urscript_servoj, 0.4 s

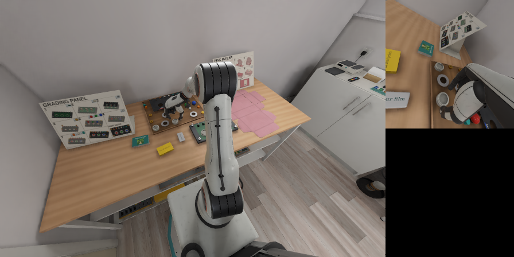R joints 14 32 97 32 59 -120, 656 -9 53, -1 0 -100, 51 86 0, 34, tips 21 27 176, 21 105 179, 9 62 105, -14 57 94, -30 55 85. Torso joints 471. Base. Camera 12 126 731, 58 -25 -78, -40 -92 0
servoj([0.2418, 0.5511, 1.6972, 0.5632, 1.0340, -2.0981])
rq_move(191)
set_thumb([0.021, 0.027, 0.176])
set_index([0.021, 0.105, 0.179])
set_middle([0.009, 0.062, 0.105])
set_ring([-0.014, 0.057, 0.094])
set_little([-0.030, 0.055, 0.085])
set_torso([0.471])
set_base([0.000, 0.000, 0.0000])

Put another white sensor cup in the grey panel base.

servoj([0.2416, 0.5861, 1.7137, 0.6089, 0.9941, -2.1374])
set_thumb([0.021, 0.028, 0.177])
set_index([0.021, 0.105, 0.178])
set_middle([0.009, 0.062, 0.106])
set_ring([-0.014, 0.057, 0.093])
